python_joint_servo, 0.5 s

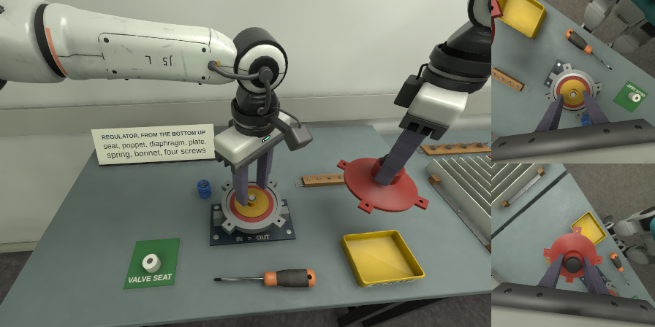R joints 98 56 -79 109 100 -105 5, 421 -263 197, 0 0 -100, -76 65 0, 47. L joints 107 10 -102 92 -73 81 -56, 423 -14 128, 0 0 -100, -71 71 0, 48. Torso joints 369. Base. Head 0 46. Camera 151 0 489, 70 0 -72, 0 -100 0
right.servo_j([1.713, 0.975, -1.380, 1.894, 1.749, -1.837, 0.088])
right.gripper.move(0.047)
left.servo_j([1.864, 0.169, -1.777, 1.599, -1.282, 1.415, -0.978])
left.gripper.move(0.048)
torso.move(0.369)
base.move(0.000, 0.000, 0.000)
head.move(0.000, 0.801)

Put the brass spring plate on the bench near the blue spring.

right.servo_j([1.714, 0.974, -1.380, 1.893, 1.750, -1.839, 0.088])
right.gripper.move(0.037)
left.servo_j([1.847, 0.167, -1.789, 1.606, -1.299, 1.398, -0.971])
head.move(-0.003, 0.800)
